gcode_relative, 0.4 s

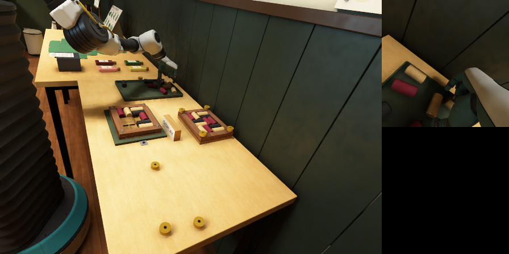R 431 -588 51, 0 0 -100, 54 -84 0, 38, tips 15 10 124, 15 84 125, 6 44 74, -10 40 66, -22 39 60. Base. Camera -574 -708 430, 85 -3 -53, 5 -99 15

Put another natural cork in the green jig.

G91 G1 X1.9 Y0.6 Z-18.0 A0.0 B0.0 C0.0 S29.3
M100 (thumb) 0.2 9.0 0.0
M100 (index) 0.0 -9.6 0.0
M100 (ring) 0.0 -0.2 -1.8
M100 (little) 0.7 1.1 -1.1
